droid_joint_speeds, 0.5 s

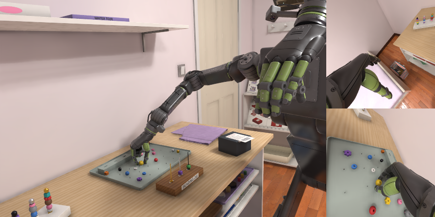R joints 41 75 -68 91 43 -38 57, 472 -483 24, 0 0 -100, 95 -30 0, 9, tips 15 30 125, 16 64 126, 6 44 74, -10 40 66, -21 39 60. L joints 81 42 -41 105 60 -110 43, 509 227 403, 0 0 -100, -100 0 0, 96, tips 15 12 123, 21 -106 124, 4 -106 125, -13 -107 122, -28 -104 102. Torso joints 442. Base. Camera 934 502 511, -51 -83 -22, -84 53 -7

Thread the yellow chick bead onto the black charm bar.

[0.02, 0.07, 0.01, 0.09, 0.08, 0.00, -0.09, 1.00, 0.002, 0.013, -0.003, 0.003, -0.013, -0.001, 0.000, 0.000, -0.011, 0.000, 0.000, -0.011, 0.002, 0.000, -0.010, 0.00, 0.00, 0.00, 0.00, 0.00, 0.00, 0.00, 0.00, 0.000, 0.000, 0.000, 0.000, 0.000, 0.000, 0.000, 0.000, 0.000, 0.000, 0.000, 0.000, 0.000, 0.000, 0.000, 0.000, 0.000, 0.000, 0.000]
